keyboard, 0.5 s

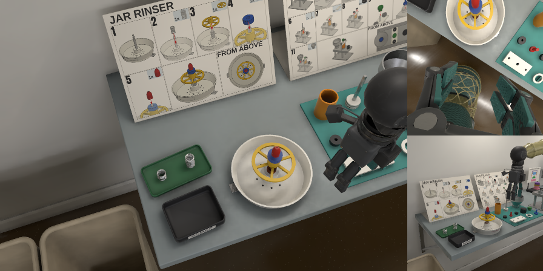R 260 726 347, 0 100 0, 82 0 57, 70. Camera 975, -3 86 50, 100 3 0

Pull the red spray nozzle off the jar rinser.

> a90 f29 w69 e3 x6
